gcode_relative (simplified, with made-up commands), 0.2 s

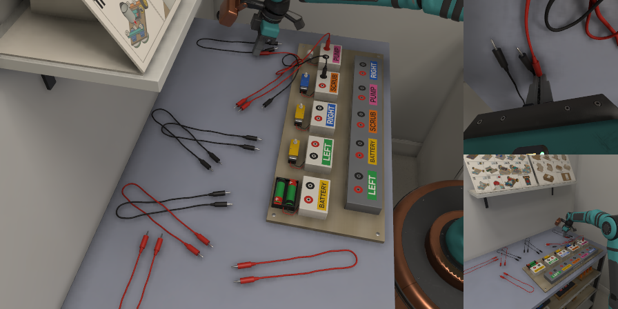R 705 -483 17, 28 0 -96, -2 100 -1, 2. Camera 797 587 852, -1 -63 -78, -100 1 0

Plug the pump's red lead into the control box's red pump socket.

G91 G1 X8.9 Y6.0 Z0.4 A0.4 B0.1 C5.8 S0.0
